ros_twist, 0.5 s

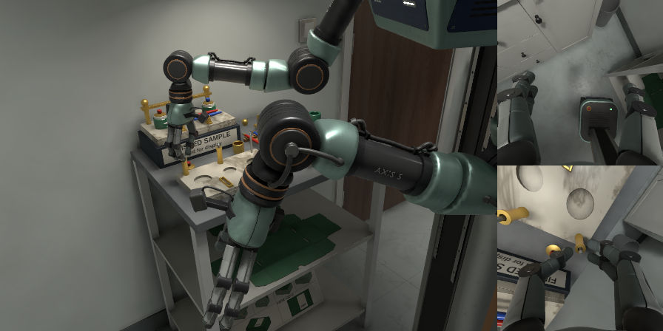R 548 -296 91, 9 2 -100, 50 86 6, 20, tips 0 -19 145, 12 18 147, -12 18 147. L 431 241 141, 42 0 -91, 0 -100 0, 126, tips 0 75 145, 12 -74 147, -12 -74 147. Base. Camera 386 656 534, -1 -89 -46, -100 4 -6

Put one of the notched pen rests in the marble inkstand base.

right_twist: {linear: {x: -0.082, y: -0.121, z: 0.062}, angular: {x: -0.01, y: 0.03, z: -0.07}}
right_gripper: {position: 0.022}
right_thumb: {thumb_x: 0.000, thumb_y: 0.000, thumb_z: 0.000}
right_index: {index_x: 0.000, index_y: 0.000, index_z: 0.000}
right_middle: {middle_x: 0.000, middle_y: 0.000, middle_z: 0.000}
left_twist: {linear: {x: 0.000, y: 0.000, z: 0.000}, angular: {x: 0.00, y: 0.00, z: 0.00}}
left_gripper: {position: 0.126}
left_thumb: {thumb_x: 0.000, thumb_y: 0.000, thumb_z: 0.000}
left_index: {index_x: 0.000, index_y: 0.000, index_z: 0.000}
left_middle: {middle_x: 0.000, middle_y: 0.000, middle_z: 0.000}
cmd_vel: {linear: {x: 0.000, y: 0.000}, angular: {z: 0.000}}
